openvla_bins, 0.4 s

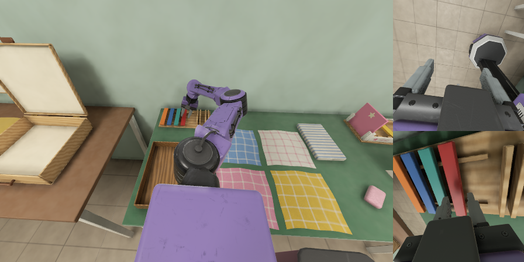R -71 -106 945, -31 63 72, 95 24 20, 35. L -253 621 -108, 0 67 74, 7 -74 67, 94. Base. Head -86 48. Camera 687, 0 -67 -74

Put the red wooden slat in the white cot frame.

128 128 129 128 128 128 95 128 128 128 128 128 128 255 128 128 128 128 128
